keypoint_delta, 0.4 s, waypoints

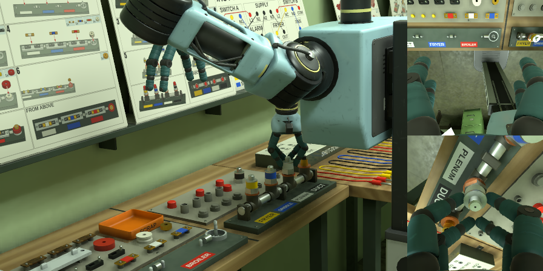R 200 495 1769, 0 100 8, -100 0 3, 23, tips 19 -20 131, 19 20 131, -19 8 127, -19 -8 127. L -66 208 1404, 0 100 0, 60 0 80, 112, tips 19 66 131, 19 -66 131, -19 -66 131, -19 66 131. Base. Camera 597, -1 23 97, 100 5 0

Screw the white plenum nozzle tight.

R505501496487499466547500513t500512496i500485494m500497499r500503499 L500500500 B500500500
